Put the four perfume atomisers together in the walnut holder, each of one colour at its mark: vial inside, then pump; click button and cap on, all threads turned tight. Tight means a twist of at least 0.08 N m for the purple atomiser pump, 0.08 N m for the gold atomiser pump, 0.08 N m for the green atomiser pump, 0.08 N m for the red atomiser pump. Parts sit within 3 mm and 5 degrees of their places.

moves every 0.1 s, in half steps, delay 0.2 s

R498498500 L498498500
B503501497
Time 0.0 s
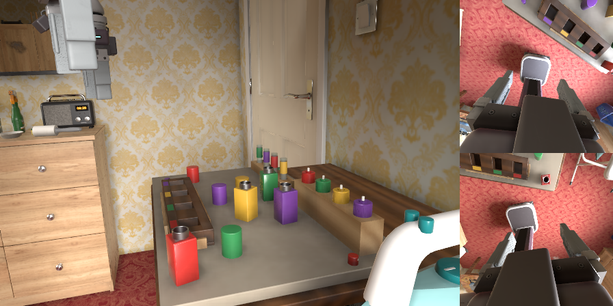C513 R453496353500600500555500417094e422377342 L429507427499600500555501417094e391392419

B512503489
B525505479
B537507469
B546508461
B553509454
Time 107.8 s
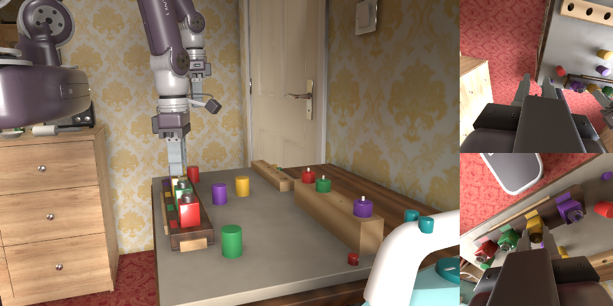C513 R470549422500600500528500596027e456426402 L475519497500600500524500403027e440407472

R500500498500620498500
R500500498500620498500
R500500498502620500500
R500500498502620500500
R500500498500620500500
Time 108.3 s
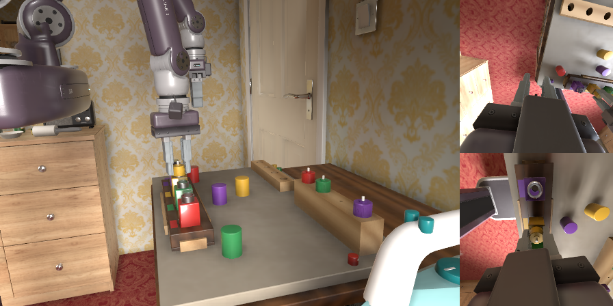C513 R470549422500600500599500517027e456426402 L475519497500600500524500403027e440407472

R500500498500620500500
R500500498500620498500
R500500498500620498500
R500500498500620500500
R499500496500620500500
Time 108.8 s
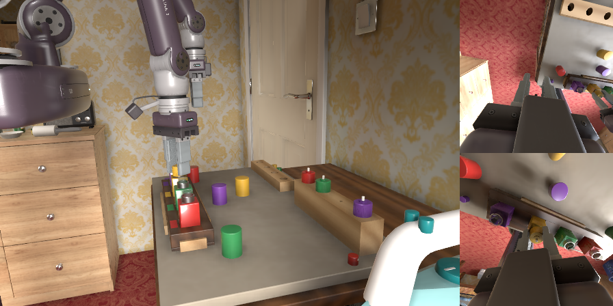C513 R470549422500600500558500418027e456426402 L475519497500600500524500403027e440407472

R499500496500620500500
R499500496500620500500
R500500498500620500500
R500500498500620498500
R499500496500620498500
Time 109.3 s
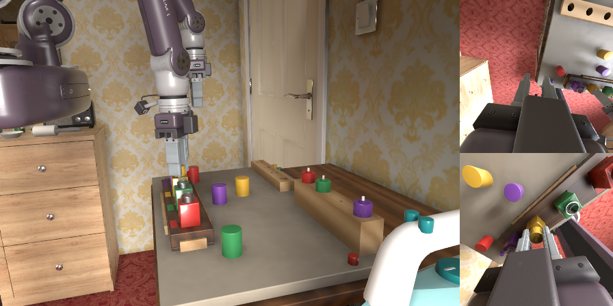C513 R470549422500600500462500408027e456427402 L475519497500600500524500403027e440407472

R499500496500620500500
R500500498500620500500
R498500498500620500500
R498500498500612500500
R497500496500570500500
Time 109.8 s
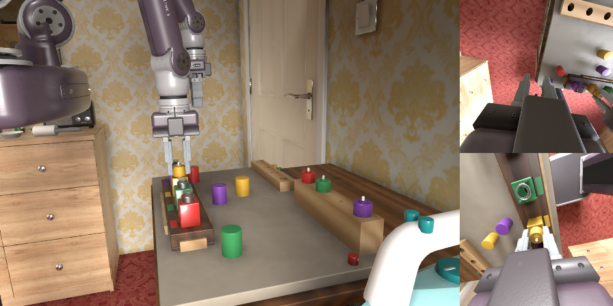C513 R470549422500600500400500495027e456427402 L475519497500600500524500403027e440407472

R500500498500526500511
hold
hold
hold
R497498496500492500500
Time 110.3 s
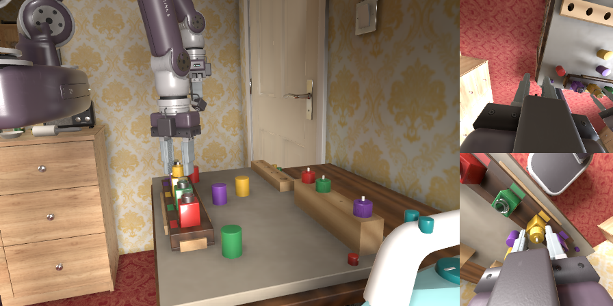C513 R470549422500600500407500536038e456427402 L475519497500600500524500403027e440407472

R497498496500450500500
R498498498502406500500
R500498498502384500500
R500498498500380500500
R500498498500380500500
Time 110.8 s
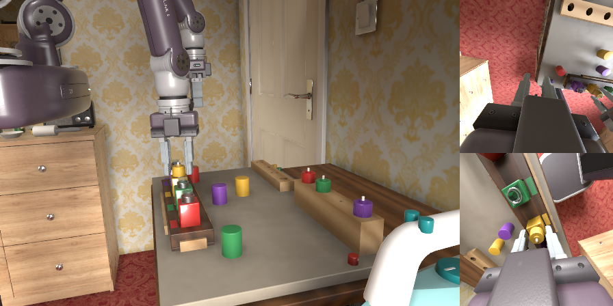C513 R470549422500600500400500490038e456427402 L475519497500600500524500403027e440407472

R498498498500380500500
R498498498500380500500
R500498498500380500500
R499500496500382500500
R499500496500382500500
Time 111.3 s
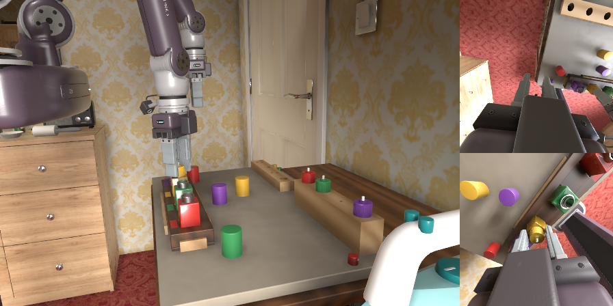C513 R470549422500600500466500406038e456427402 L475519497500600500524500403027e440407472

R498498498500380500500
R498498498500380500500
R500498498500380500500
R500498498500380500500
R500498498500380500500
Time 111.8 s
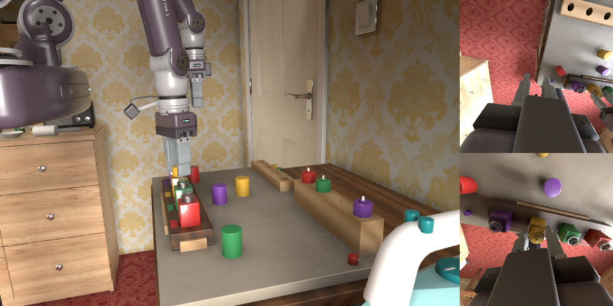C513 R470549422500600500569500428038e456427402 L475519497500600500524500403027e440407472

R497500496500380500500
R497500496500380500500
R498498498500380500500
R500498498500382500500
R500498498502382500500
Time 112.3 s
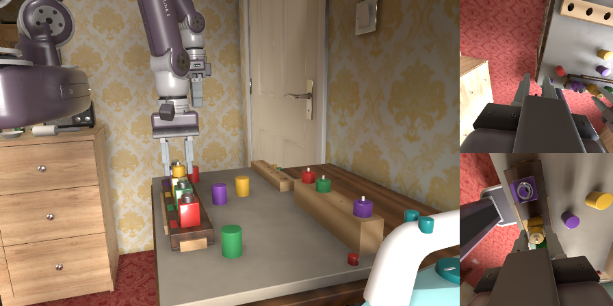C513 R470549422499600500595501531038e456427402 L475519497500600500524500403027e440407472

R500498498502380500500
R500498498500380498500
R500498498500380498500
R497500496500388500500
R497500496500430500500
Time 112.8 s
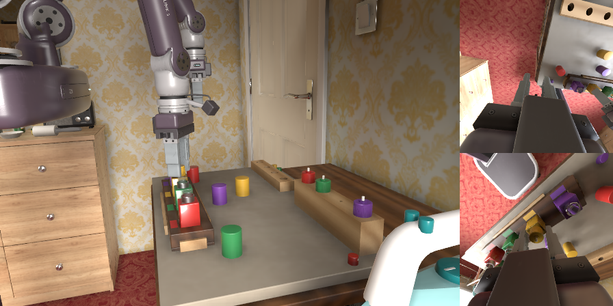C513 R470549422500600500514500599038e456427402 L475519497500600500524500403027e440407472

R500498498500476500462
R500498498
R500498498502500500500
hold
hold
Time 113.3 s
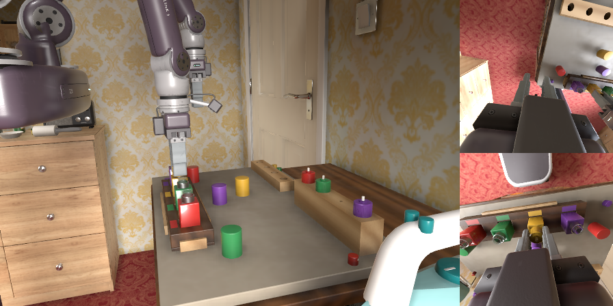C513 R470549422500600500471500596027e456427402 L475519497500600500524500403027e440407472

hold
R498500498500550500500
R498500498500598500500
R500500498500614500500
R500500498500616500500
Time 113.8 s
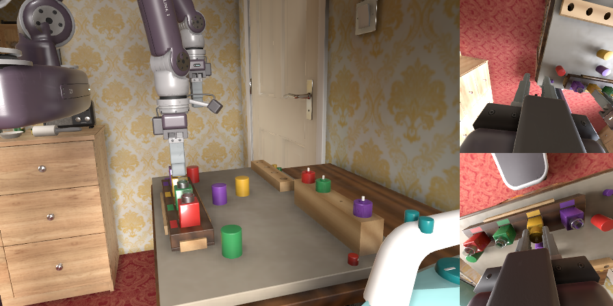C513 R470549422500600500496500600027e456427402 L475519497500600500524500403027e440407472

R500500498500616500500
R500500498500616500500
R500500498500616500500
R500500498500616498500
R500500498500616498500
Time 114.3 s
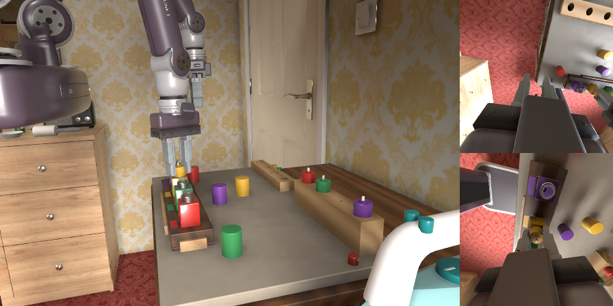C513 R470549422499600500591501541027e456427402 L475519497500600500524500403027e440407472

R500500498502618500500
R500500498502618500500
R500500498500616500500
R500500498500616500500
R500500498500616498500
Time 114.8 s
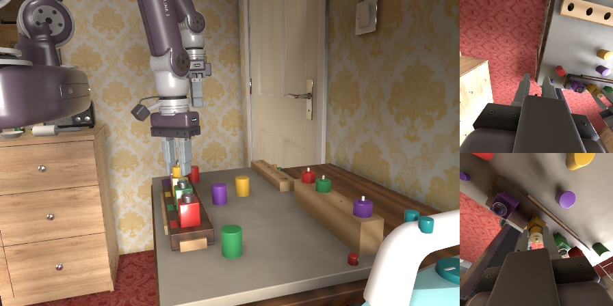C513 R470549422500600500585500447027e456427402 L475519497500600500524500403027e440407472

R500500498500616498500
R500500498500616500500
R499500496502618500500
R499500496502618500500
R499500496500616500500
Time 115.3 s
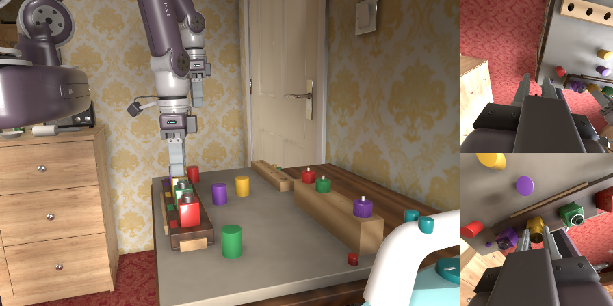C513 R470549422500600500481500402027e456427402 L475519497500600500524500403027e440407472

R500500498500616500500
R500500498500616500500
R500500498500616500500
R499500496500618500500
R497500496500610498500
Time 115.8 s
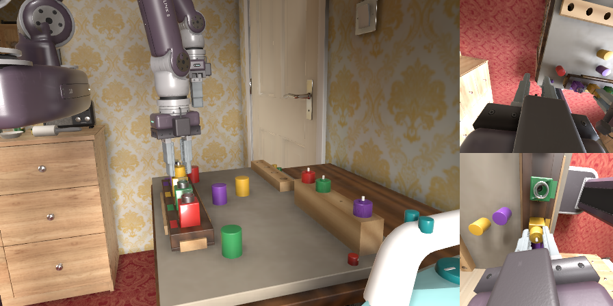C513 R470549422500600500404500471027e456427402 L475519497500600500524500403027e440407472

R499500496500568498500
R500498498500526500500
hold
hold
R500498498500512500500
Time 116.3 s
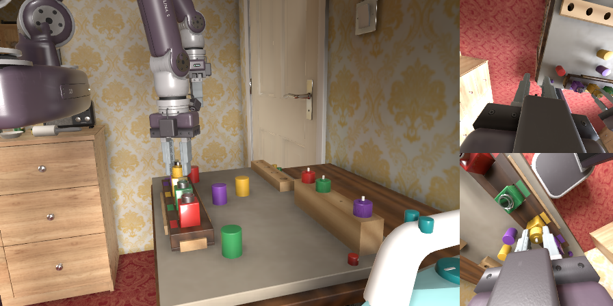C513 R470549422500600500403500522027e456427402 L475519497500600500524500403027e440407472

R500498498500520500500
R500498498500516500500
hold
hold
R500498498502502500515
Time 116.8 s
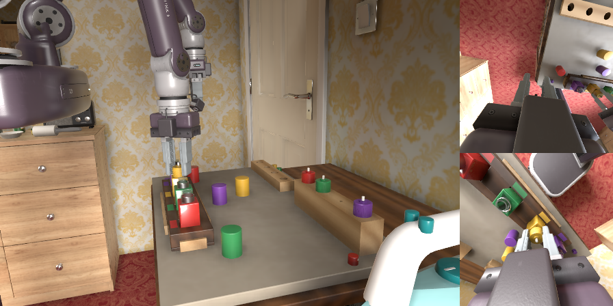C513 R470549422499600499405500531027e456427402 L475519497500600500524500403027e440407472

hold
hold
hold
R498494498
R500466498
R501438496
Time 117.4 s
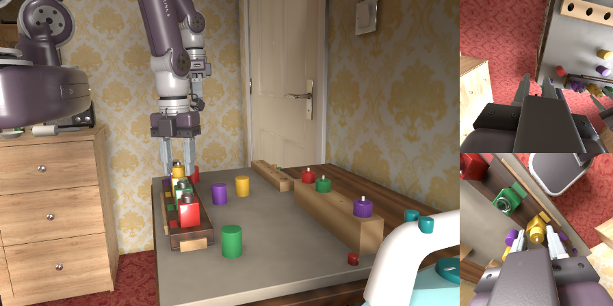C513 R470549422500600500405500532042e456426402 L475519497500600500524500403027e440407472

R515436493500496498500
R530450488498488500500
R551472481498460500500
R569488477500430500500
R586498472500414500500
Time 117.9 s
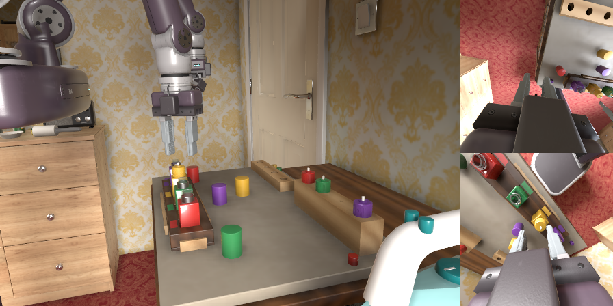C513 R475536421500600500403500524042e456417395 L474519497500600500524500403027e440407472

R601500466500410498500
R607502463500408498500
R607502463500408498500
R607502463500408498500
R609502463500408498500
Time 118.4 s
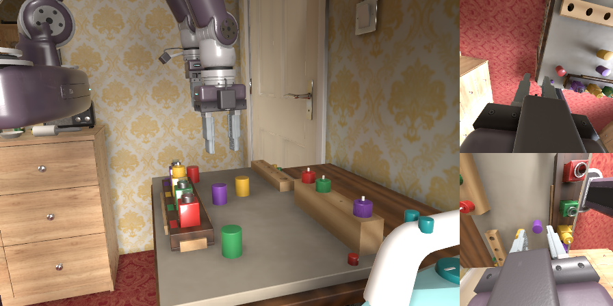C513 R500536413499600500415500447042e471422388 L475519497500600500524500403027e440407472

R609502463500408498500
R605500464500410498500
R597500467500416498500
R584502472500426498500
R567504478499440496500
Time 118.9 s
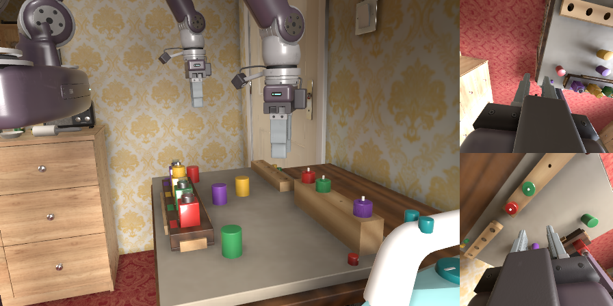C513 R529537404499600500484500401042e485433381 L475519497500600500524500403027e439407472

R547506482499456496500
R525516491500476498500
R509526496
R502522498
hold
